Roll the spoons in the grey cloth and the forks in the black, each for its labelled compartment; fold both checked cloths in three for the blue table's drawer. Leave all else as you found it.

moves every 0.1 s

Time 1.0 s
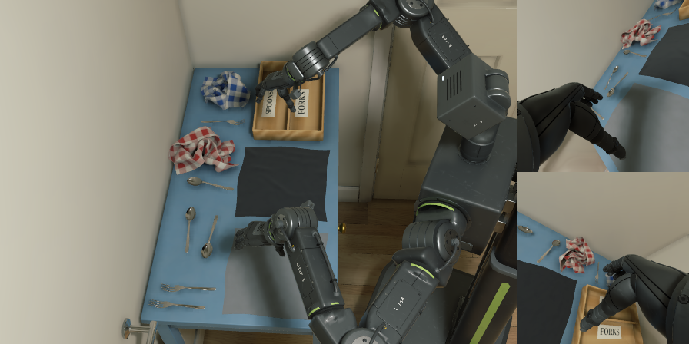C553 R486788520500600500410500545081t513490603i518589604m503590605r489590602l476588586e573738549 L476805422500600500590500455081t513510603i518411604m503410605r489410602l476412586e522771341

R501499500 L501499500
Lm500501500
Li498500500m500516499r500509501l500502501
R502500501 Li497500500m500537488r500536496l502520506
Li496500500m501548468r502554473l505545497
Li497500500m502537463r502545457l506552474
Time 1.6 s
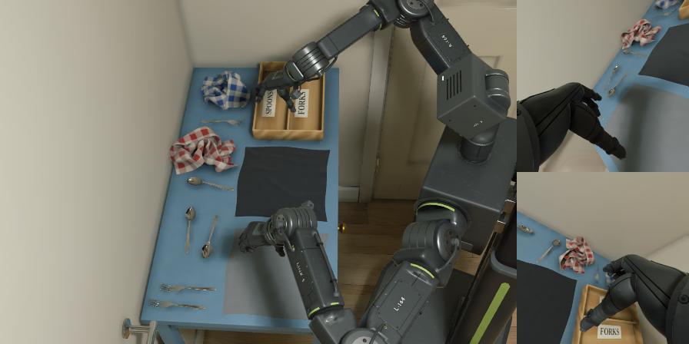C553 R487788520500600500410500545081t513490603i518589604m503590605r489590602l476588586e573738549 L476805422500600500590500455065t513510603i514411604m504455585r490456589l479445590e522771341

Lm502517472r502522461l504534460
Li499500500l502512467
R501499500 Lm500501494l500501487
Li500501500m500500496r500499496l500499495
L501500502t500497501i500503501
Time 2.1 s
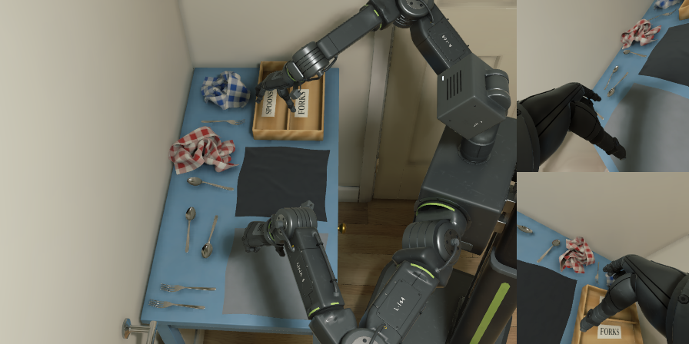C553 R486788520500600500410500545081t513490603i518589604m503590605r489590602l476588586e573738549 L476805422500600500590500455060t513511603i513412604m505464563r491466557l482468551e522771341

L500500504500502501500t500490503i500510503m500500498r500500497l501500497
L498501507500504501500t500499500i500503501r500500499l501500500
L496503511499506502500t500499500
L493504516499508502500t500499500i499500500
L491506521499510503500t500490502i500507501m500500499r500500498l500500499
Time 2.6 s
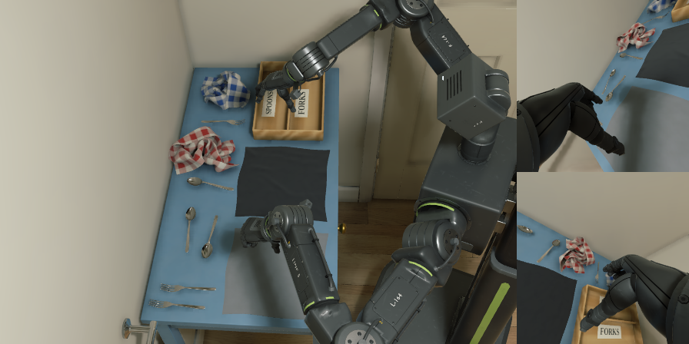C553 R486788520500600500410500545081t513490603i518589604m503590605r489590602l476588586e573738549 L473807426498600499586501449052t513505605i513418606m505464562r491466556l482467550e520769343

L489507525499513503500t500498501i499500500m500500501r500500499l499500500
L487508529499515504500t500489501i500508501m500500499r500500499l500500499
L485509532498517505500t500502499i500496499m500500501r500500501l500500501
L484510535498518505500t500500497i500499497
L482511538498519506500t500502494i500497495
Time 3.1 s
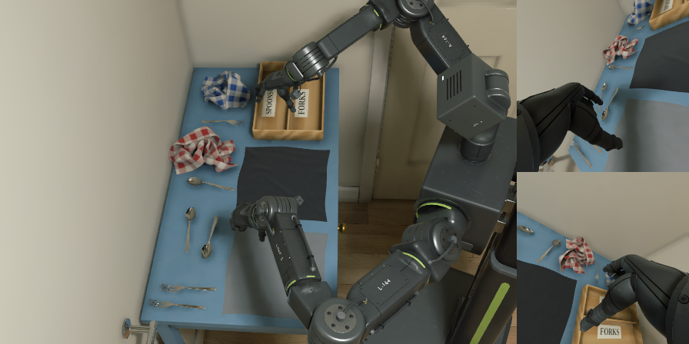C553 R486788520500600500410500545081t513490603i518589604m503590605r489590602l476588586e573738549 L467811439493600497572503431045t513500604i513421605m505464562r492466555l482467550e512762351

L481512540499520506500t500499494i500501494
L481513542499522506500t500496495i500504496
L480513543499523506500t500491500i501510500m500500499r500500499l500500499
L479513544498523507500t500499498i500502497m500499500r500499500
L478513544498523507500t500497499i500502500m500500499r500500499
